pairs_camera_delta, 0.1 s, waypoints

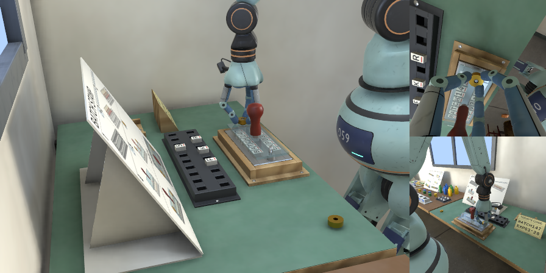R 100 -47 1210, 5 92 38, 100 -8 6, 19, tips 0 -21 146, 16 5 146, -10 10 145. Base. Camera 1307, -5 -92 -38

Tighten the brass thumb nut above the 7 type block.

position x=-2 y=-2 z=+0 rotation rx=-0.1 ry=-0.5 rz=-0.1 grip=-3 thumb thumb_x=+1 thumb_y=+25 thumb_z=-13 index index_x=-32 index_y=-13 index_z=-22 middle middle_x=+20 middle_y=-25 middle_z=-19 | base forward=+0 left=+0 turn_left=+0.0
